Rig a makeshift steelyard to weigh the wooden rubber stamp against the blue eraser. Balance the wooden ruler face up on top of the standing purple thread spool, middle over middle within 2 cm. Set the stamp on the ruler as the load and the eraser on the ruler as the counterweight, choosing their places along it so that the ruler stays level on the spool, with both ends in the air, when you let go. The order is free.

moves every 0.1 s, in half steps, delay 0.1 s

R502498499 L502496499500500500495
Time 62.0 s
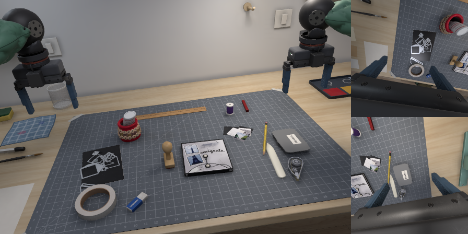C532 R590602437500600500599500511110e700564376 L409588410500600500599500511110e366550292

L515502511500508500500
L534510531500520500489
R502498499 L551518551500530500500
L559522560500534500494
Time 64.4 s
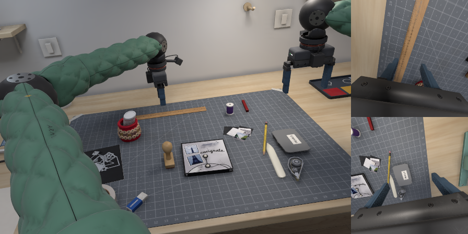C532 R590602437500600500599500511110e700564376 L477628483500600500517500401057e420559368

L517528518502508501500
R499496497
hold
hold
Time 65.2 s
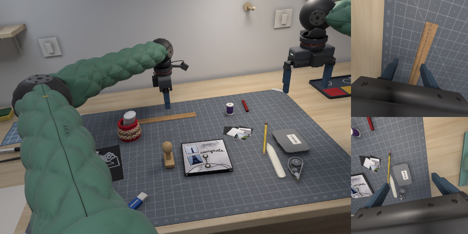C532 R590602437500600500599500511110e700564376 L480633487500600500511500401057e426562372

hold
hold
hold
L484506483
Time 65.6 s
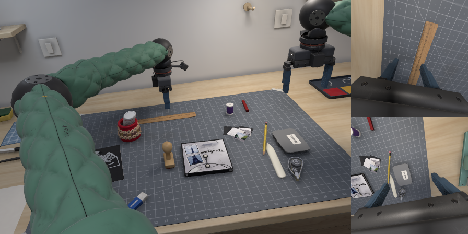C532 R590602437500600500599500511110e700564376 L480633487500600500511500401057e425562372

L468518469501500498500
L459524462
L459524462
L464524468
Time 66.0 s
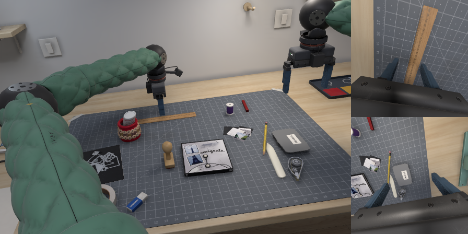C532 R590602437500600500599500511110e700564376 L473637481500600501511500401057e418564367

L474522475e490516493
R501498498 L486522485e503516503
L494518492e512518510
L499512496e517516514
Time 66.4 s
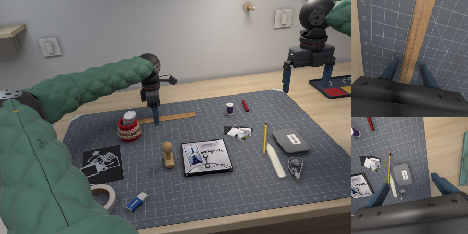C532 R590602437500600500599500511110e700564376 L468643476501600500511500401057e413566363

Le517508514
L499498498
hold
R499500498 L499500498500500500460
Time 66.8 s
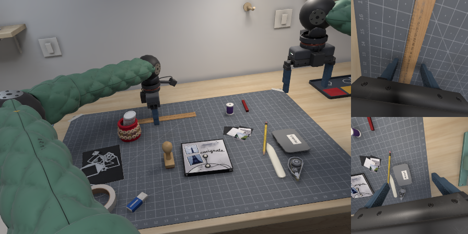C532 R590602437500600500599500511110e700563376 L468644476500600500511500401057e413566363

L501498498500500500460
L501498498500500500460
L499498498500500500460
L499498498500500500467
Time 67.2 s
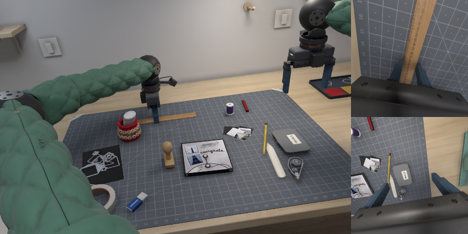C532 R590602437500600500599500511110e700563376 L468644476500600500511500401033e413566363

hold
L501494498
L506470500
L517442505
L541432517
R501496496 L566442529e566486543
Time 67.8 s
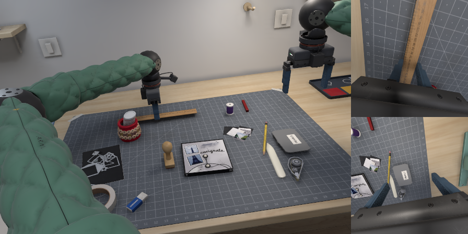C532 R590602437500600500599500511110e700563376 L470638477500600500511500401033e413564364

L586458539e591490559
L591472545e599500560
L595480540e598512555
L595482531e597510551
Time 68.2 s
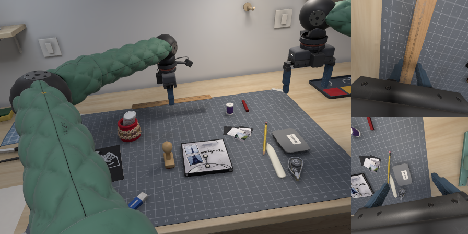C532 R590602437500600500599500511110e700564376 L487629485500600499511499401033e428560373

L598482515e590506542
L604478501e583502536
L600480483
R497496497 L593484470
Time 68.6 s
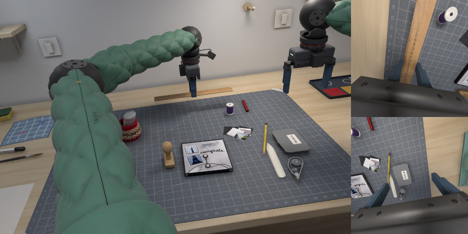C532 R590602437500600500599500511110e700564376 L509625490500600500511500401033e444558381

L589486463
L577488461e541502515
L572490464e543500515
L558494470e538508514
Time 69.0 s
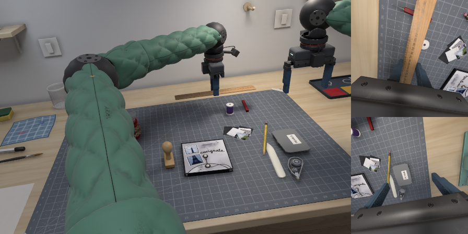C532 R590602437500600500599500511110e700564376 L529623483500600500511500401033e450557383

L546506474e534512513
L531514482e528522511
L513510491e522522509
L501502496
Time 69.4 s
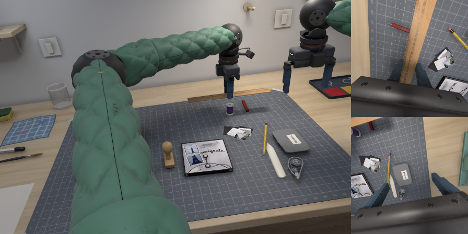C532 R590602437500600500599500511110e699564376 L540624478500600500511500401033e454556384

R499496498
hold
hold
L499496497
hold
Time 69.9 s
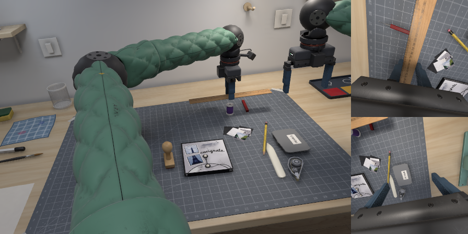C532 R590602437500600500599500511110e700564376 L540625478500600500511500401033e454557384

L499494498
hold
hold
hold
L499514498
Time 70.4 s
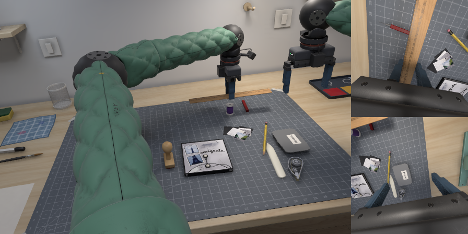C532 R590602437500600500599500511110e699564376 L540624478500600500511500401033e454557384

L499530498
L499534498501500502500
L499528497
L499516498
